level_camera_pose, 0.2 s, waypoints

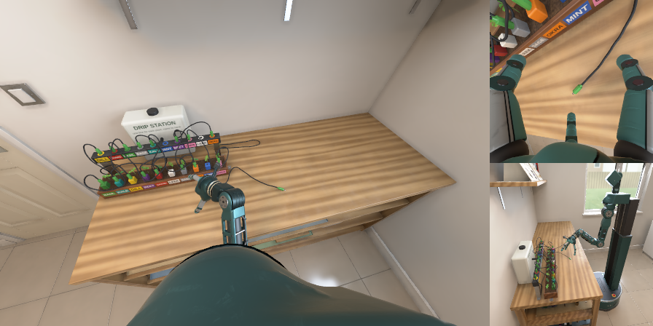R -178 623 355, -40 85 35, 64 53 -55, 148, tips 0 -84 152, 73 42 153, -72 42 153. Base. Camera 709, 0 77 64, 100 0 0
R456656339460585535564553445148t500500500i500500500m500500500 B500500500

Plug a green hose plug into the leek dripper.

R455656339461586533566551445126t500517500i489494500m510494500
